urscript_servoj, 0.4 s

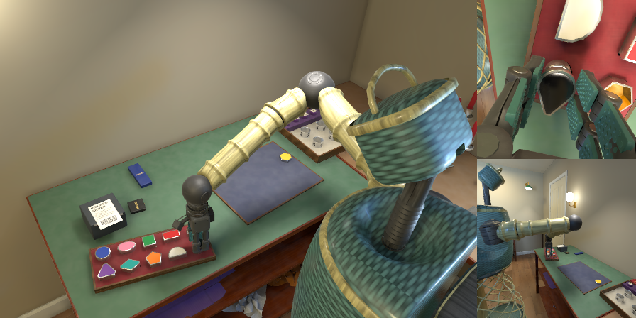R joints 99 23 66 115 89 68 22, 589 52 65, 0 0 -100, 93 -36 0, 37. Torso joints 644. Camera -117 576 1156, 55 -53 -65, -67 -75 4
servoj([1.7318, 0.4004, 1.1527, 2.0110, 1.5606, 1.1906, 0.3760])
rq_move(171)
set_torso([0.644])

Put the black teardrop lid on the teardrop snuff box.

servoj([1.7191, 0.3903, 1.1446, 2.0004, 1.5460, 1.1795, 0.3804])
rq_move(188)
